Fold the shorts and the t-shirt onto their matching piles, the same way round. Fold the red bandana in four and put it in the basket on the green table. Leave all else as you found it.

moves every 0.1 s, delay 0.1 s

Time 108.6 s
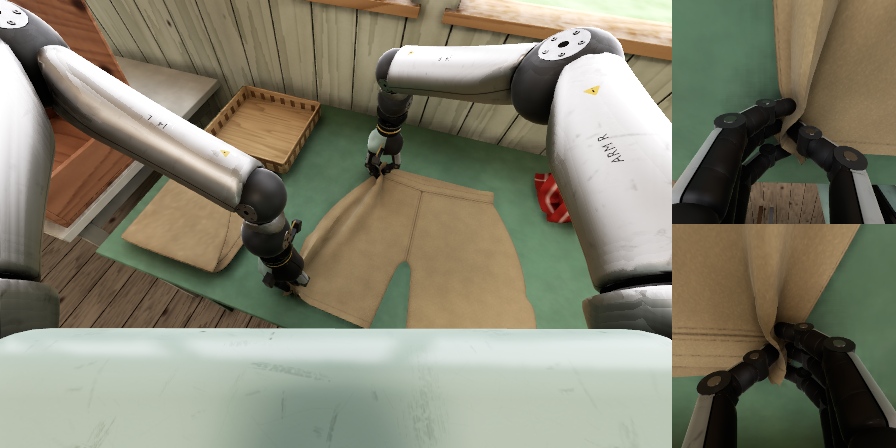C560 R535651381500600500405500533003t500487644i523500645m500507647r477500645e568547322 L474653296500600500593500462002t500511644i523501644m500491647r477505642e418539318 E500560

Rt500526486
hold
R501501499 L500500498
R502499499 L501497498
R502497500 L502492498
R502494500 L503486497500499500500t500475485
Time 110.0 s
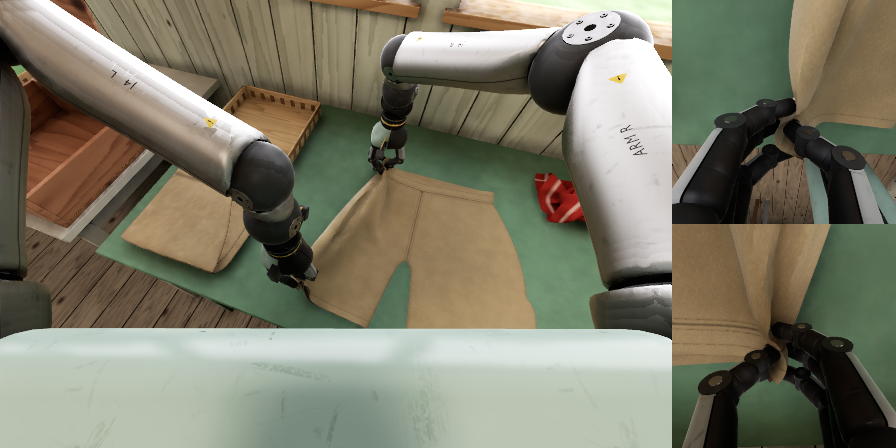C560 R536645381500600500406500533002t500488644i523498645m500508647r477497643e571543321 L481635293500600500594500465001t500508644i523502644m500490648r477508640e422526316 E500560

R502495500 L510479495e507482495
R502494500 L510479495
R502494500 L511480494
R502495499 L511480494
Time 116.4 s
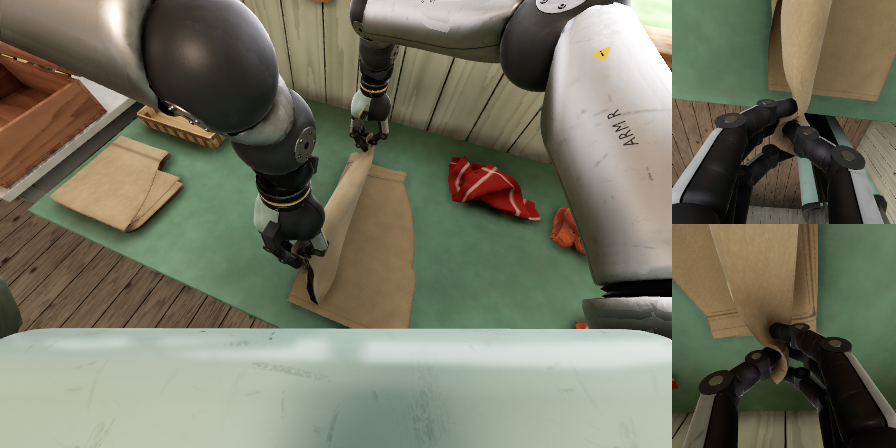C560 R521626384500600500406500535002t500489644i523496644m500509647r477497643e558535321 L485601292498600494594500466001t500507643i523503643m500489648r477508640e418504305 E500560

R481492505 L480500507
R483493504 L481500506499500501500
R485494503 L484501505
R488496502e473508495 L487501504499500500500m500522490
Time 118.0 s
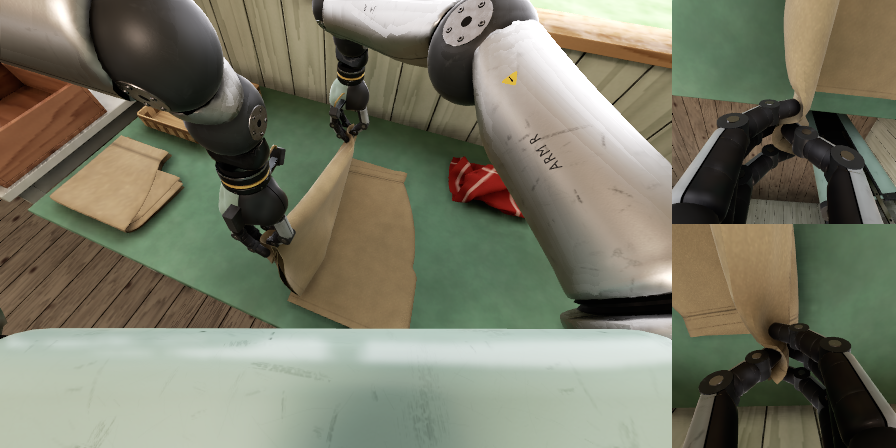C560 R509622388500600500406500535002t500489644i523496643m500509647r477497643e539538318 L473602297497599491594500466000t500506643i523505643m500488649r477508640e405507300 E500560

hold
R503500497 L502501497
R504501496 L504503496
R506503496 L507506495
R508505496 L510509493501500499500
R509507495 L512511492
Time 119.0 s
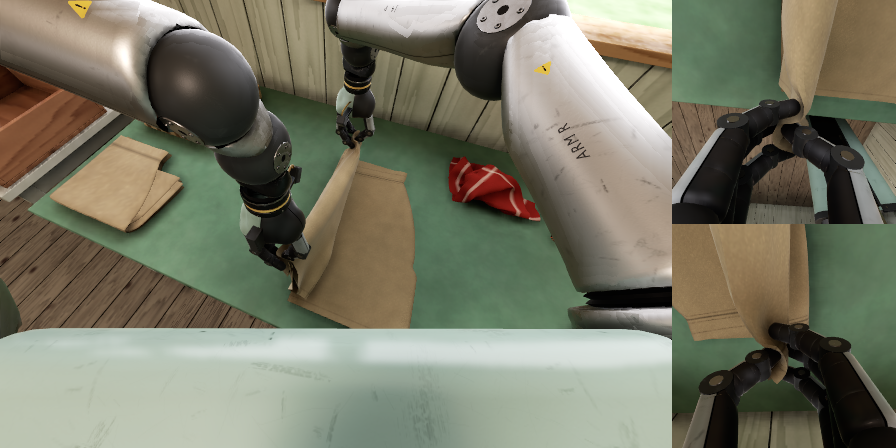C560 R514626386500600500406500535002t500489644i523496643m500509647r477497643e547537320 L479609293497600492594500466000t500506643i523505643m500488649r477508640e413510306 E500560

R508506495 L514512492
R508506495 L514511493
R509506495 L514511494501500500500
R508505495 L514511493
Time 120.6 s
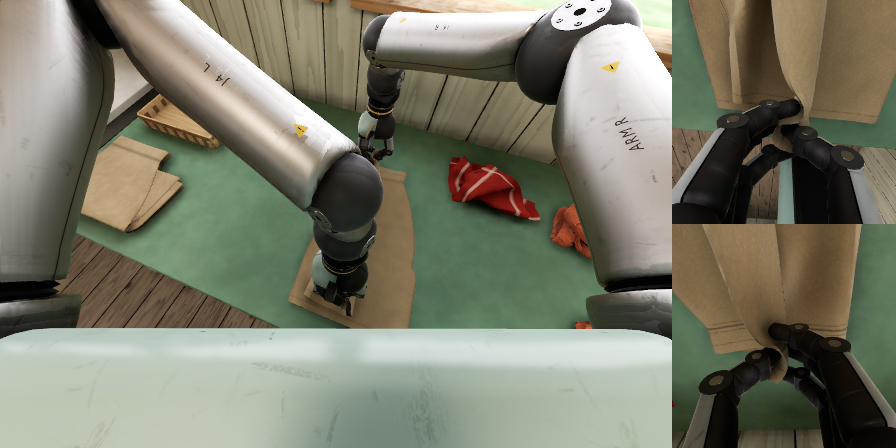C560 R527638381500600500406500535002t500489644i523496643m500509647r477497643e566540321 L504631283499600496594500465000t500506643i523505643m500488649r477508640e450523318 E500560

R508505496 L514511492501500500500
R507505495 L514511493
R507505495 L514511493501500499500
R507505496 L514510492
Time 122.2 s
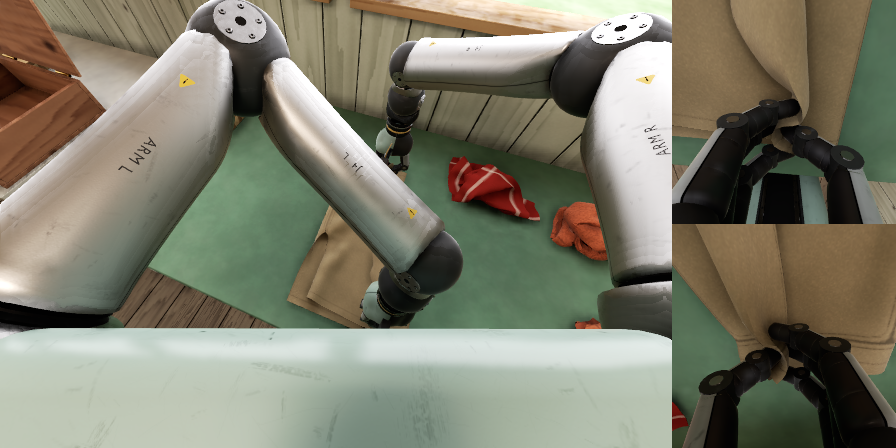C560 R539647376500600500406500535002t500489644i523496643m500509647r477497643e578543320 L526648274500600500594500465000t500506643i523505643m500488649r477508640e477539314 E500560

hold
R498497500 L496496500
R496495501 L491492501
R494493502 L486488503
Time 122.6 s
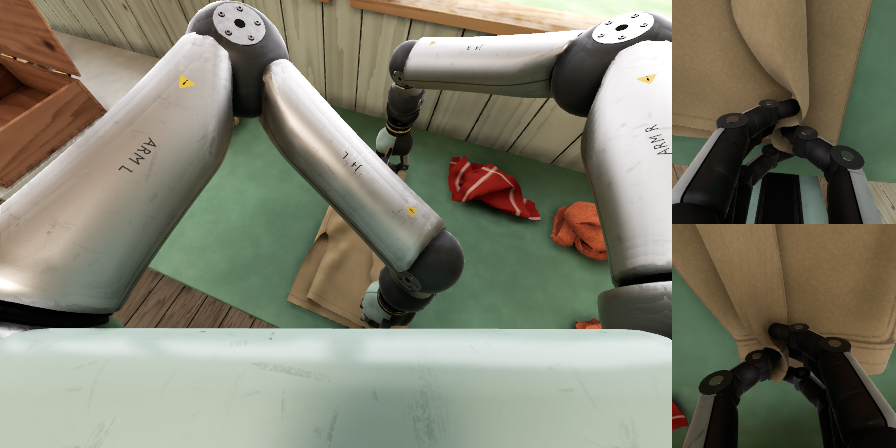C560 R539646376500600500406500535002t500489644i523496643m500509647r477497643e577543320 L526647275500600500594500466000t500506643i523505643m500488649r477508640e477539314 E500560

R492492502 L482484505
R491490503e486495502 L479481506499501500500
R490489503 L478481507
R489488503 L478480508499500501500
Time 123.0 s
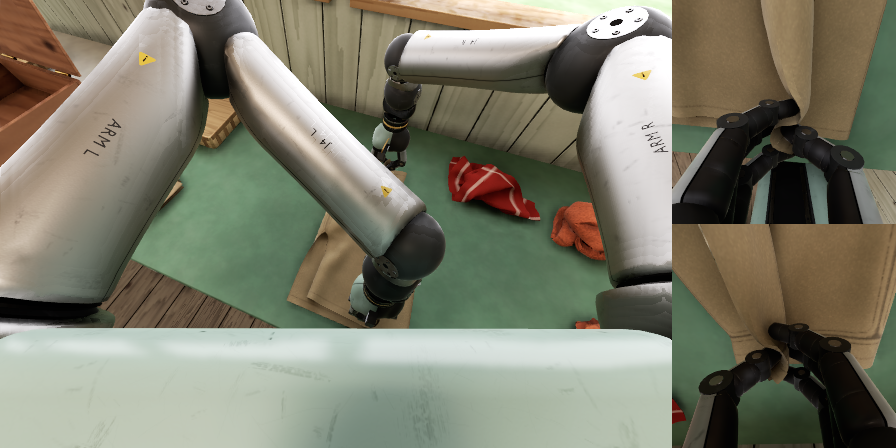C560 R536644377500600500406500535002t500489644i523496643m500509647r477497643e575541321 L520642276500600500594500465000t500506643i523505643m500488649r477508640e468534317 E500560

R490489503 L478480507
R489489504 L478480507499500500500
R489490503 L478480508499500500500
R488489503 L478480508499500501500
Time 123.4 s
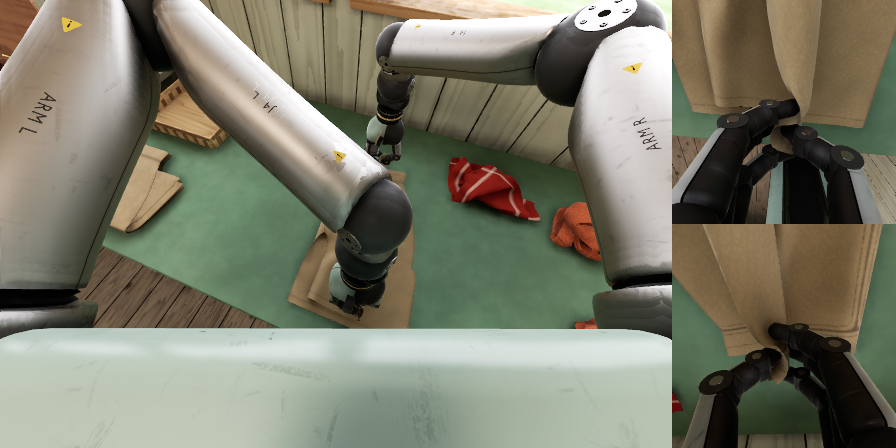C560 R532640379500600500406500535002t500489644i523496643m500509647r477497643e570540321 L509633281500600498594500465000t500506643i523505643m500488649r477508640e456527318 E500560

R489489503 L478480508499500501500
R489489504 L478479508
R488489503 L478479508499500501500
R488489503 L479478508498500501500
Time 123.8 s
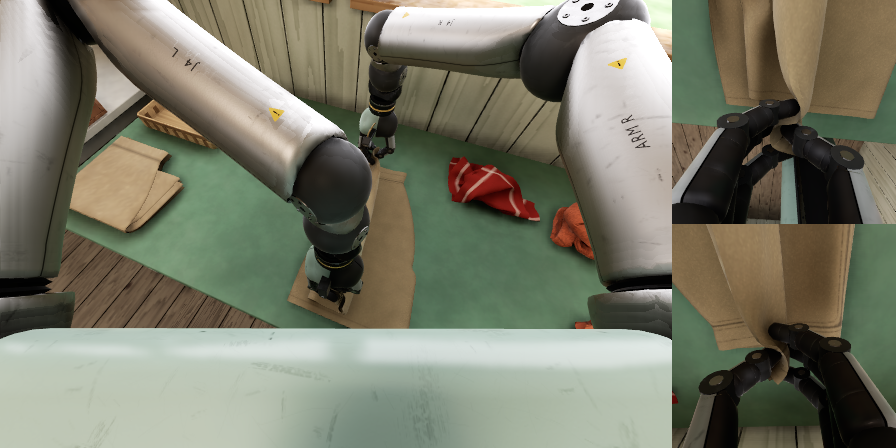C560 R527635381500600500406500535002t500489644i523496643m500509647r477497643e565539321 L500624285499600497594500465000t500506643i523505643m500488649r477508640e442521317 E500560

R488489504 L479476508
R488489504 L479475508498500501500
R487489504 L480475508
R486489504 L480477508499500501500
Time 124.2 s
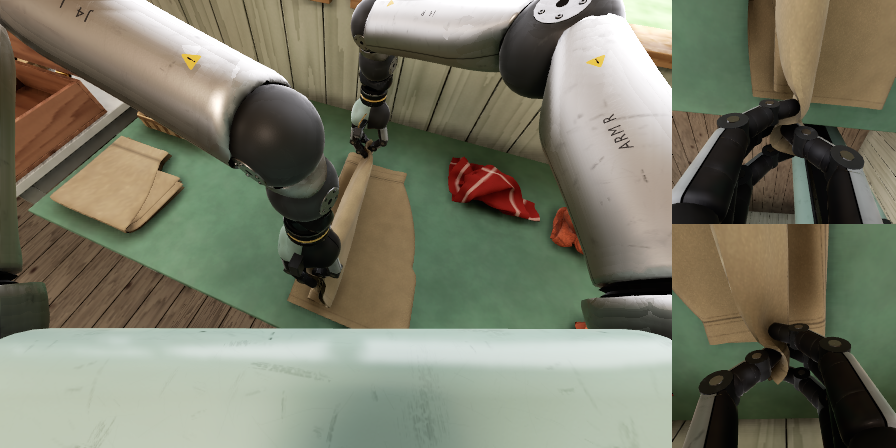C560 R522631384500600500406500535002t500489644i523496643m500509647r477497643e558538321 L491614289498600494594500465000t500506643i523505643m500488649r477508640e427515313 E500560

R487489504 L479479508498500501500
R487490504 L478483508e470491484
R487492504 L477488508498500501500e473488482
R487493503 L476493508e476489482
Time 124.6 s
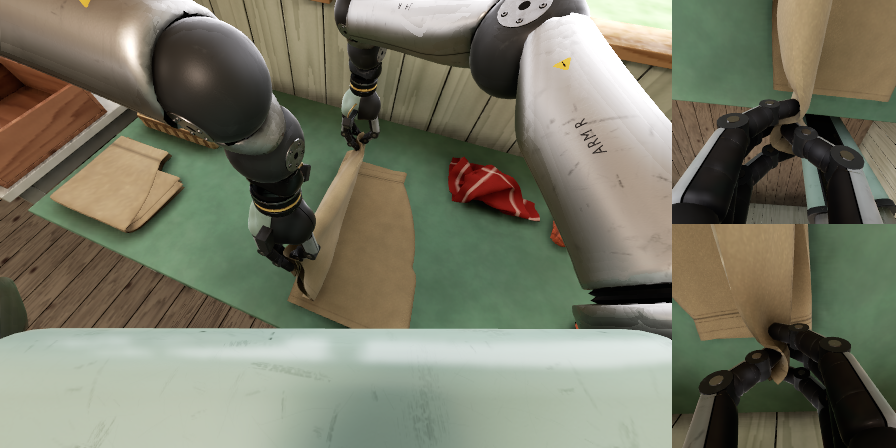C560 R516626386500600500406500535002t500489644i523496643m500509647r477497643e549537320 L482605293498600492594500465000t500506643i523505643m500488649r477508640e414510307 E500560

R488493503 L476496509498500501500e476495485
R490495503500500499500e473506495 L477498508e479502489
R491496502 L480499507498500501500e482502491
R494497501 L485499504e489500493
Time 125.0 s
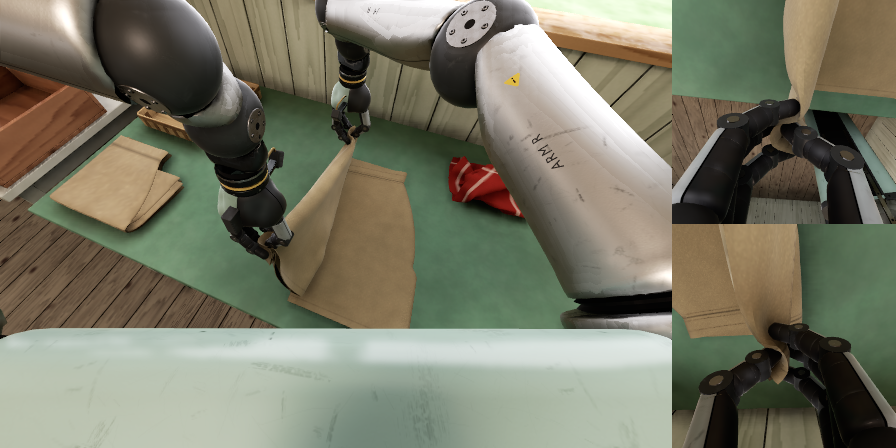C560 R510624388500600500406500535002t500489644i523496643m500509647r477497643e539539318 L472603297497599490594500466000t500506643i523505643m500488649r477508640e403507300 E500560

R497498499 L491499502e493498494
Re499500500 L497499500e498498497
R502499498 L500499499e500499499
hold
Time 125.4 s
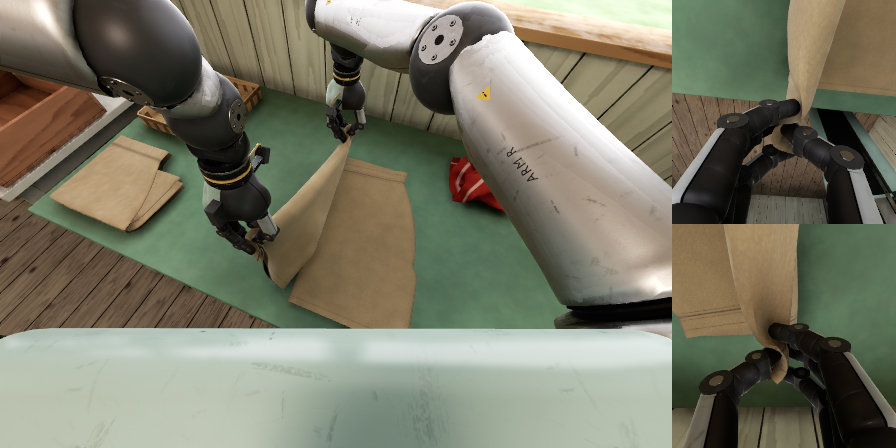C560 R507623389501600500406501534002t500489644i523496643m500509647r477497643e535540317 L466604299496599488594500466000t500506643i523505643m500488649r477508640e400507297 E500560

R501499498
hold
hold
hold
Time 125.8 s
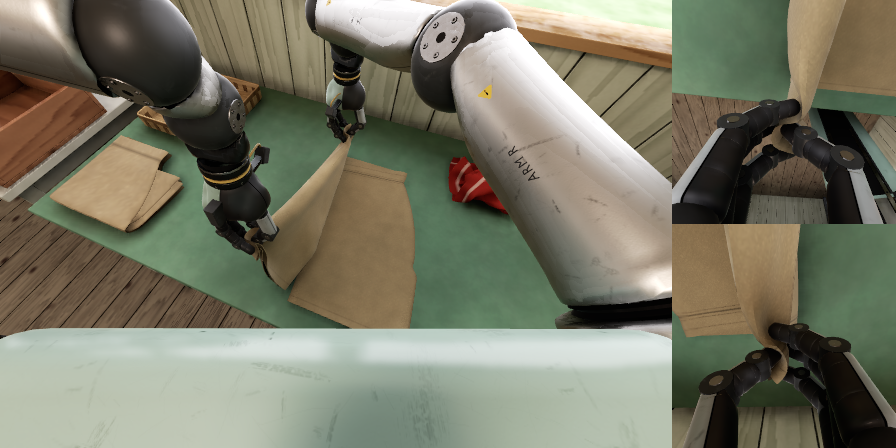C560 R507623389501600500406501535002t500489644i523496643m500509647r477497643e535539317 L466604299496599488594500465000t500506643i523505643m500488649r477508640e400507297 E500560

hold
hold
R503501497 L503502498
R505503496 L504505496
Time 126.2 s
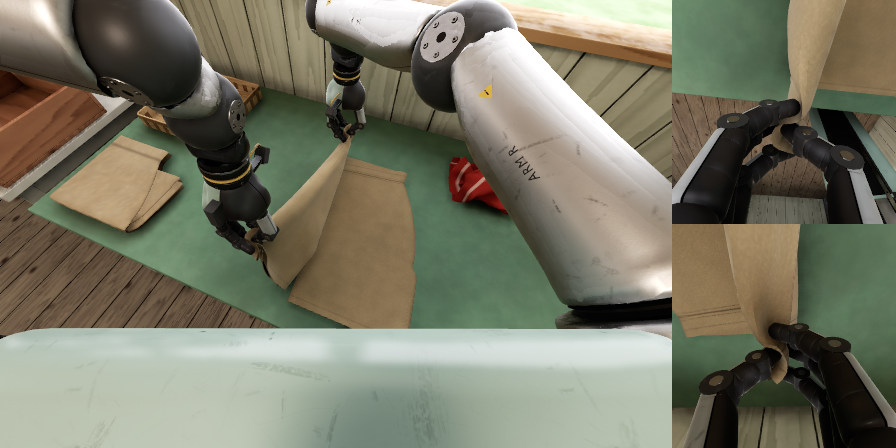C560 R507623389501600500406501535002t500489644i523496643m500509647r477497643e535539317 L466604299496599488594500466000t500506643i523505643m500488649r477508640e400507297 E500560

R507505495 L507508494501501500500
R509506495500500501500 L509511493
R510506495 L510513493502500499500
R510507494 L511514493
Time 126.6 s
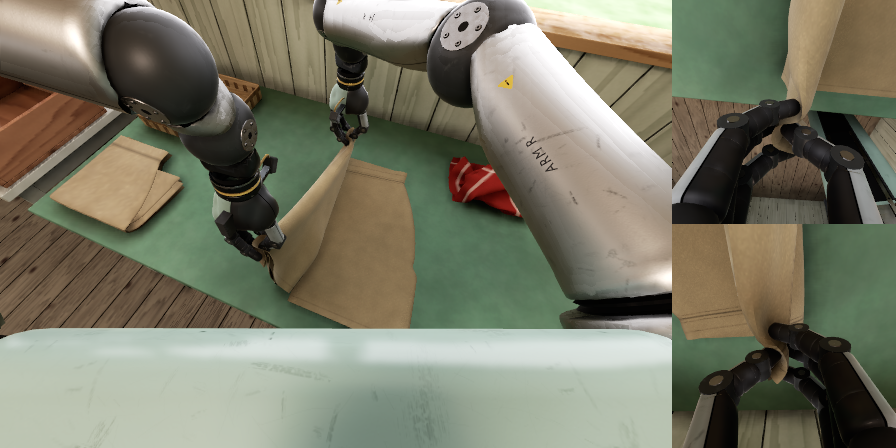C560 R510626388500600500406500535002t500489644i523496643m500509647r477497643e539539318 L469608297496599489594500465000t500506643i523505643m500488649r477508640e403508300 E500560

R509507494 L512513492501500499500
R509506494 L513513492501500499500
R509506495 L513512493
R509506495 L514512493501500500500
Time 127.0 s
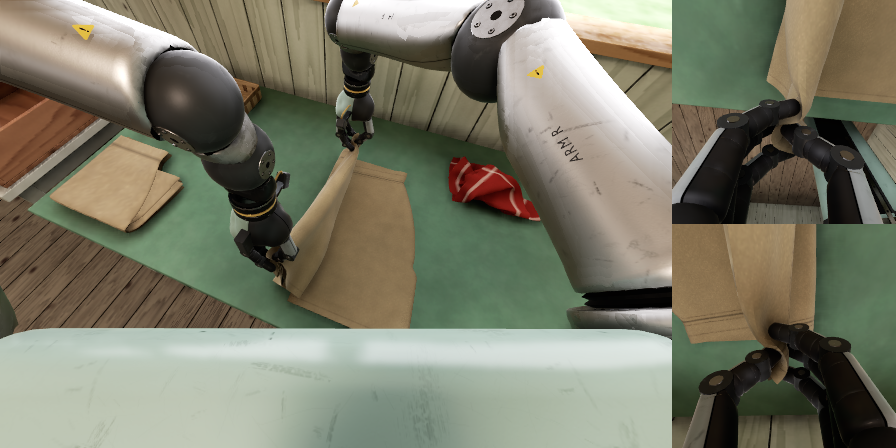C560 R513629386500600500406500535002t500489644i523496643m500509647r477497643e546538320 L474614294497600491594500465000t500506643i523505643m500488649r477508640e408511305 E500560

R508506495 L514512493502500500500
R509506495 L515513492
R508506495 L515512492
R508506495 L515511492501500499500e519507509
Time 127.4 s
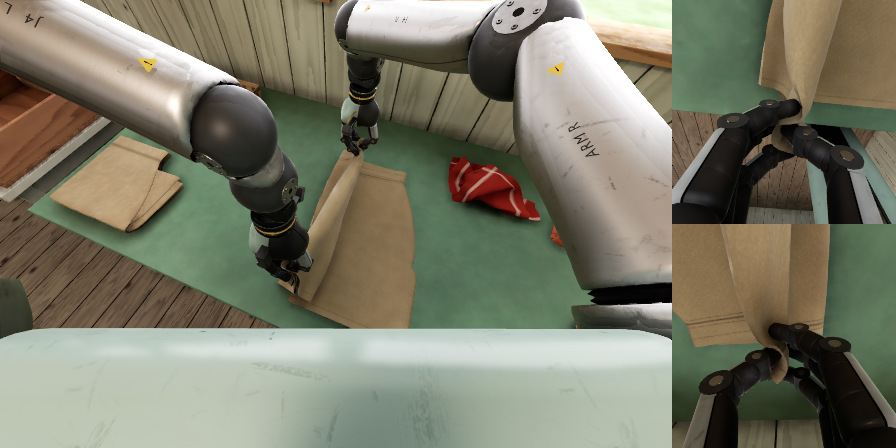C560 R517632385500600500406500535002t500489644i523496643m500509647r477497643e551538321 L480620292497600493594500465000t500506643i523505643m500488649r477508640e417514310 E500560

R508506495 L515511493e520505508
R509505495 L514511492
R508505496 L515511492501500500500
R508505496 L515511493
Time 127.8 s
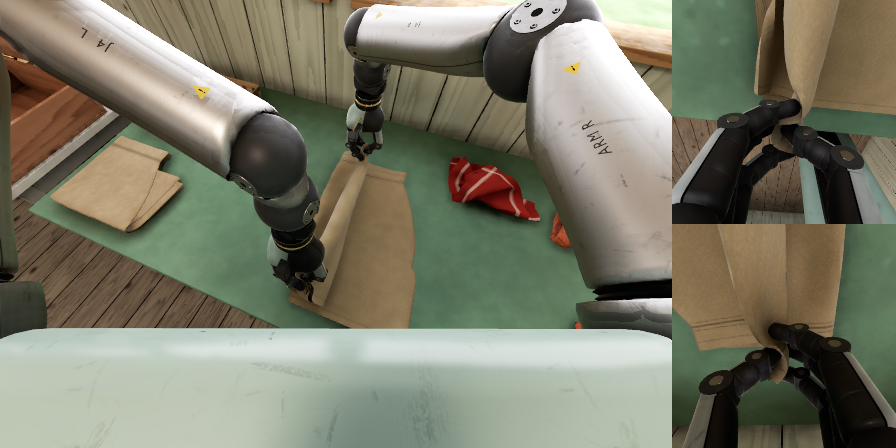C560 R520635384500600500406500535002t500489644i523496643m500509647r477497643e555539321 L486626289498600493594500465000t500506643i523505643m500488649r477508640e426517314 E500560

R508505496 L515511493501500499500
R508505495 L515511493
R508505495501500500500 L515512492501500499500
R508505495 L515511492
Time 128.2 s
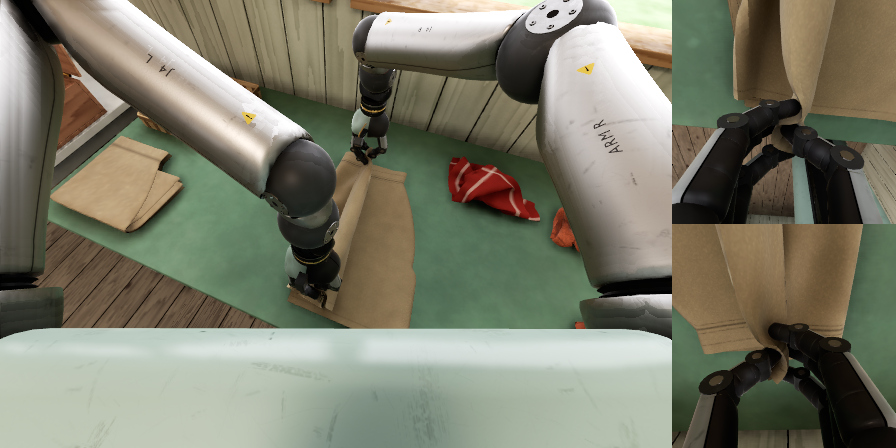C560 R523638383500600500406500535002t500489644i523496643m500509647r477497643e560540321 L492630286498600494594500465000t500506643i523505643m500488649r477508640e436522317 E500560

R509505495 L514511492501500500500
R508505495 L514511493502500500500
R508505496 L514511492
R508506496 L514511492501500499500
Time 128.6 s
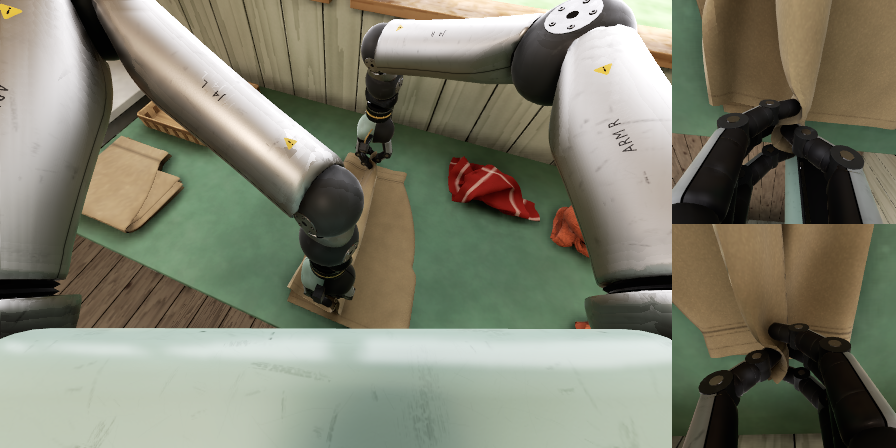C560 R527641381500600501406500535002t500489644i523496643m500509647r477497643e564540321 L499636283498600497594500465000t500506643i523505643m500488649r477508640e446526319 E500560

R508505495 L515511493501500499500
R508505495 L515511492
R508505496 L515510492501500499500
R508505495 L514510492
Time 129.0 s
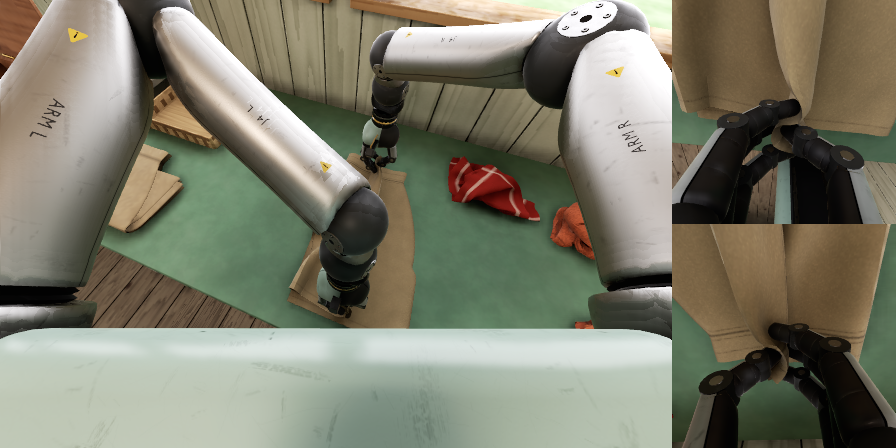C560 R530643380500600501406500535002t500489644i523496643m500509647r477497643e568541321 L506641281499600498594500465000t500506643i523505643m500488649r477508640e455531319 E500560

R508504495 L514510492501500499500
R508504496 L515510492
R507504496 L513509493501501500500
R507503496 L510508494501501500500
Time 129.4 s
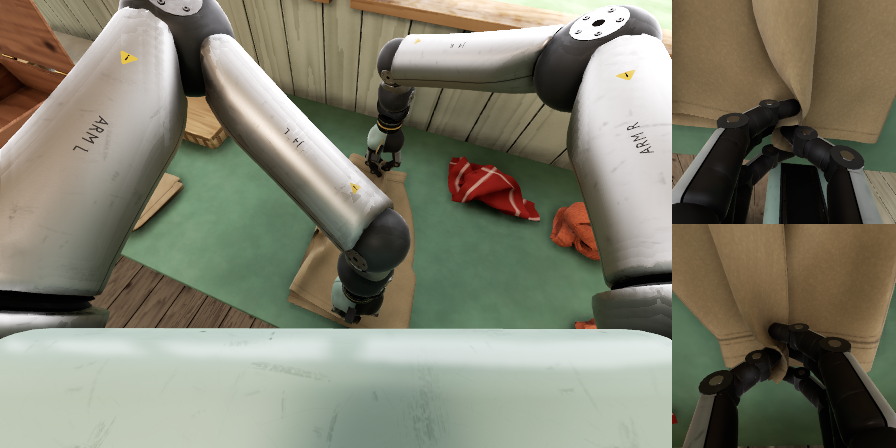C560 R534646378500600501406500535002t500489644i523496643m500509647r477497643e572542321 L512646278500600499594500465000t500506643i523505643m500488649r477508640e463535318 E500560

R504502497 L507505495501500499500
R502501498 L505503496
hold
L500500498
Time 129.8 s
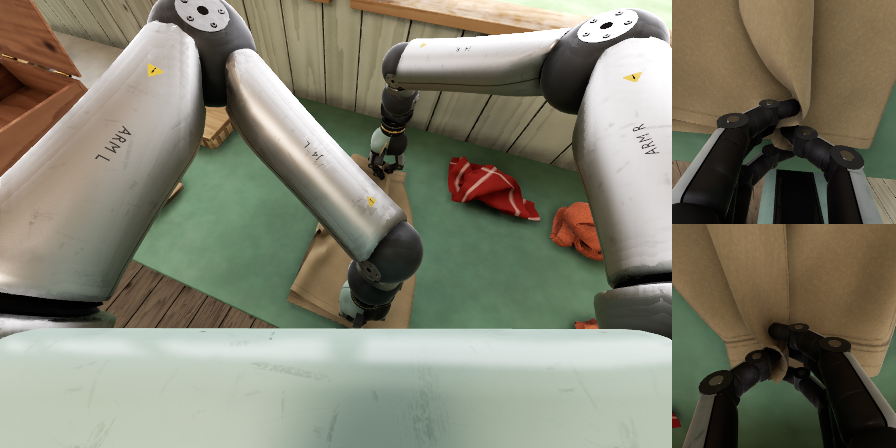C560 R536647377500600500406500535002t500489644i523496643m500509647r477497643e574543321 L516648277500600500594500465000t500506643i523505643m500488649r477508640e468538317 E500560

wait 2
Rt500520489i500497498m500485493r500497498 Lt500483490i500502499m500519492r500497502
Rt500503497i500514503m500502498r500514503 Lt500501498i500485503m500502497r500481506
Rt500482501i500531504m500515499r500529504 Lt500523502i500468504m500486498r500463507
Rt500474502i500535503m500521500r500534503 Lt500531503i500465503m500478498r500460505
Rt500470502i500529501m500522500r500528501 Lt500533502i500471501m500476498
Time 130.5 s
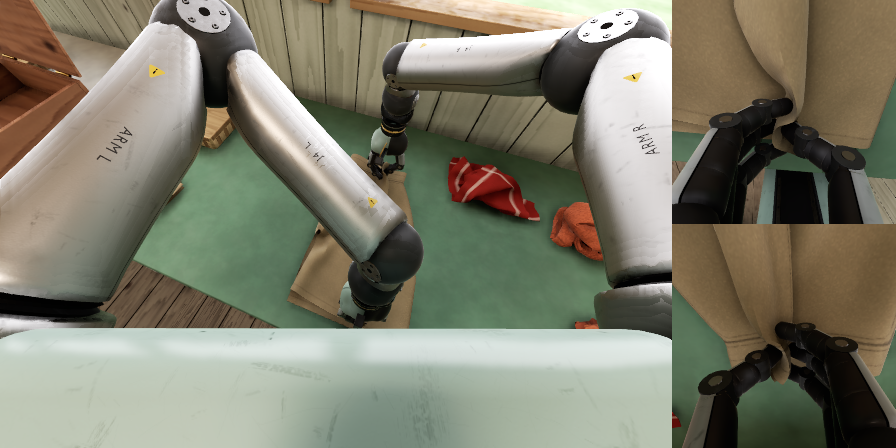C560 R536647377500600501406500535007t500488643i523506646m500513647r477507645e574543321 L516648276500600500594500465004t500509642i523494645m500486647r477494645e469538317 E500560

Rt500482501m500517500r500517500 Lt500519501i500483500m500485500
Rt500492500
Rm500504500r500503500 Lt500502500i500497500m500499500
hold
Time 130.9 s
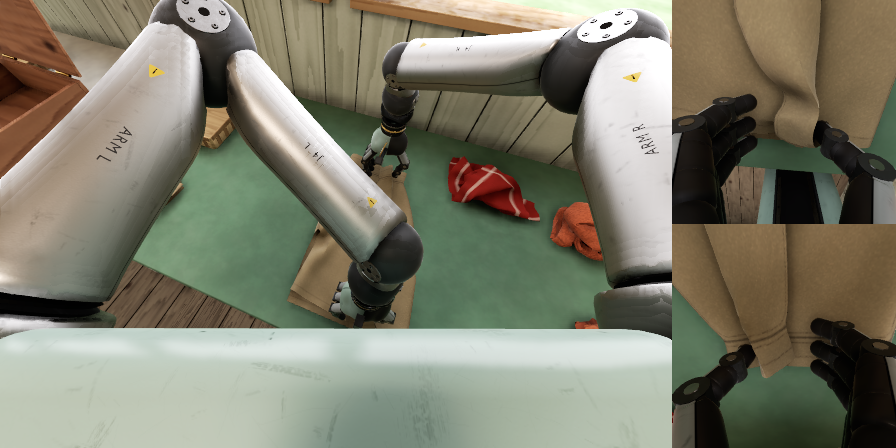C560 R536647377500600501406500535054t500462645i523534647m500535647r477535647e574543321 L516648276500600500594500465055t500537645i523465647m500464647r477465647e469538317 E500560

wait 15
R498499500 L498500499
hold
R498499499
hold
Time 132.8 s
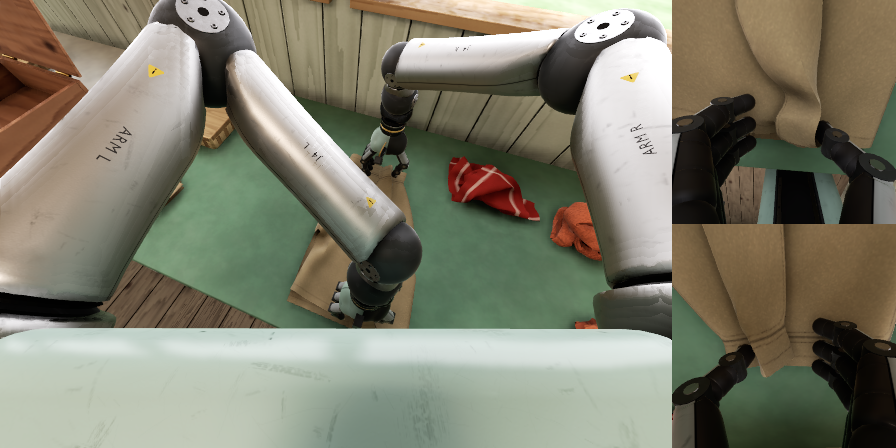C560 R535647378500600501406500535056t500462645i523535647m500536647r477535647e574543321 L515648276500600500594500465055t500537645i523465647m500465646r477465647e468538317 E500560

hold
R501499498 L502499498
R503499498 L504499498500500499500
R505499497 L506499497
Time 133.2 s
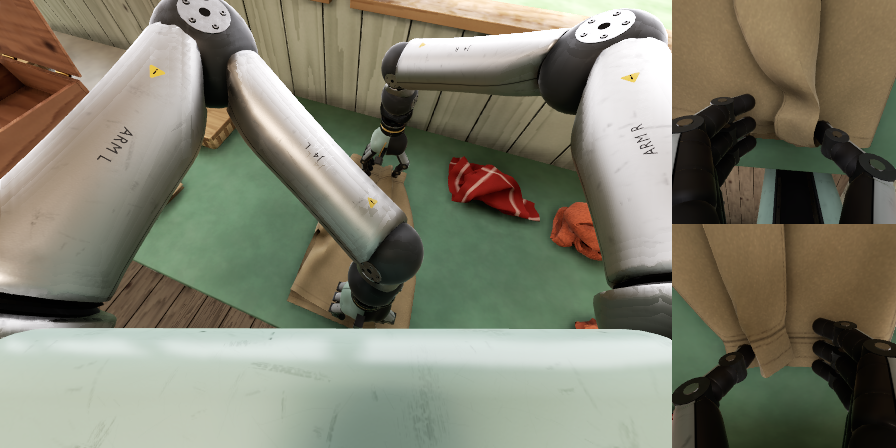C560 R536647377500600500406500535056t500462645i523535647m500536647r477535647e574543321 L516648276500600500594499465055t500537645i523465647m500465646r477465647e469538317 E500560

R507499496 L508499496499500498500
R508499496 L510499496499500497500
R508499496 L510499496499500497500
R509499495 L511499495499500497500
